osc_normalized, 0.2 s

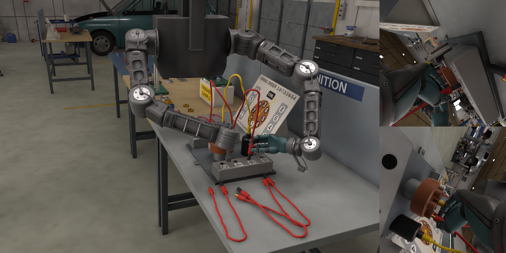R 320 112 945, -57 78 -25, -80 -60 -5, 9, tips 16 33 125, 22 57 126, 4 58 125, -13 53 123. L 421 171 916, -14 -98 -13, 99 -15 7, 13, tips 16 -34 124, 22 -62 126, 4 -62 125, -13 -57 123. Base. Camera 1500 -335 1500, -90 20 -39, 21 98 2

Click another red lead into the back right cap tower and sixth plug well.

[0.000, 0.000, 0.000, 0.000, 0.000, 0.000, 1.00, 0.000, 0.000, 0.000, 0.000, 0.000, 0.000, 0.000, 0.000, 0.000, 0.000, 0.000, 0.000, -0.004, -0.002, -0.023, 0.000, 0.000, 0.000, 0.99, 0.000, 0.000, 0.000, 0.000, 0.000, 0.000, 0.000, 0.000, 0.000, 0.000, 0.000, 0.000, 0.000, 0.000, 0.000]
